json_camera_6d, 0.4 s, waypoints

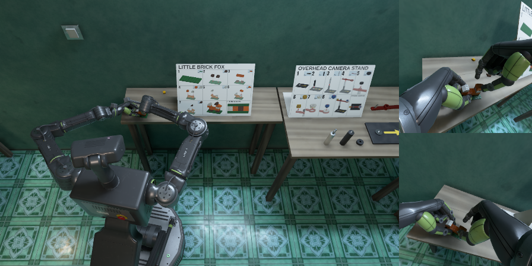R -316 -136 1601, -30 46 84, 13 -85 51, 11, tips 15 29 124, 15 65 126, 6 44 71, -10 41 64, -22 40 57. L -350 -114 1637, 76 42 49, -13 85 -51, 3, tips 16 -35 124, 16 -61 125, 6 -45 63, -10 -43 56, -22 -42 50. Base. Camera 2108, 0 -55 -84
{"right": {"position": [-0.316, -0.136, 1.601], "rotation": [-0.947, -0.257, -0.193, 0.126, -0.849, 0.513], "gripper": 0.011, "thumb": [0.015, 0.029, 0.124], "index": [0.015, 0.065, 0.126], "middle": [0.006, 0.044, 0.071], "ring": [-0.010, 0.041, 0.064], "little": [-0.022, 0.040, 0.057]}, "left": {"position": [-0.350, -0.114, 1.637], "rotation": [0.631, -0.325, -0.705, -0.135, 0.849, -0.512], "gripper": 0.003, "thumb": [0.016, -0.035, 0.124], "index": [0.016, -0.061, 0.125], "middle": [0.006, -0.045, 0.063], "ring": [-0.010, -0.043, 0.056], "little": [-0.022, -0.042, 0.050]}, "base": [0.000, 0.000, 0.000]}

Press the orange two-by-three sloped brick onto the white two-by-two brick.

{"right": {"position": [-0.316, -0.135, 1.601], "rotation": [-0.946, -0.257, -0.195, 0.125, -0.849, 0.513], "gripper": 0.000, "thumb": [0.015, 0.036, 0.124], "index": [0.016, 0.056, 0.126], "middle": [0.007, 0.044, 0.075], "ring": [-0.010, 0.040, 0.066], "little": [-0.021, 0.039, 0.060]}, "left": {"position": [-0.350, -0.114, 1.637], "rotation": [0.631, -0.325, -0.705, -0.134, 0.849, -0.512], "gripper": 0.000, "thumb": [0.017, -0.048, 0.120], "index": [0.017, -0.048, 0.121], "middle": [0.006, -0.045, 0.063], "ring": [-0.010, -0.043, 0.056], "little": [-0.022, -0.042, 0.050]}, "base": [0.000, 0.000, 0.000]}
